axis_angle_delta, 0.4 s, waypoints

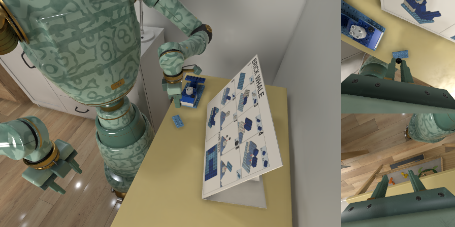R 347 -314 129, 1 0 -100, -34 94 -1, 55. L 341 133 102, 5 4 -100, 69 -72 0, 15. Base. Camera 741 -243 646, -52 43 -74, 70 71 -7

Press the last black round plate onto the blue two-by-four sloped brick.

right position: 0.0 0.0 0.0; rotation: 0.11 0.02 0.99 0.1
left position: -5.5 7.3 -0.8; rotation: 0.05 0.01 1.00 23.1; gripper: 0.0
base: 0.0 0.0 0.1
